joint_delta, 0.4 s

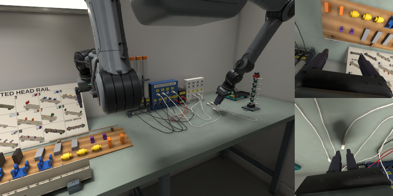R joints -22 80 -48 100 5 -14 77, 258 -490 65, 43 4 -90, -10 100 0, 20. L joints -26 1 0 132 34 -91 -33, 314 290 203, 25 0 -97, 0 100 0, 94. Torso joints 618. Base. Camera -411 326 428, 87 -39 -31, -42 -91 -5

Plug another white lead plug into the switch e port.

R498501499498503502501500 L500501500500500500501500
